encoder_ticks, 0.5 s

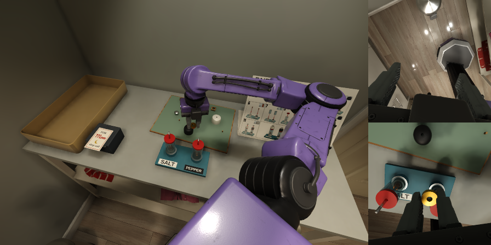R joints 123 91 60 128 -51 -114 -69, 379 -360 193, 0 0 -100, -59 -81 0, 25. L joints 170 -17 -49 100 51 -104 -17, 363 433 458, 0 0 -100, 0 -100 0, 94. Torso joints 830. Base. Head -43 50. Camera 106 -54 682, 47 -44 -76, -69 -73 0
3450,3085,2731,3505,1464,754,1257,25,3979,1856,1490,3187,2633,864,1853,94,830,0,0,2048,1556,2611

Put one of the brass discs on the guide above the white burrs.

3443,2843,2757,3435,1527,848,1244,15,3981,1855,1491,3187,2634,863,1854,94,830,0,0,2048,1556,2611
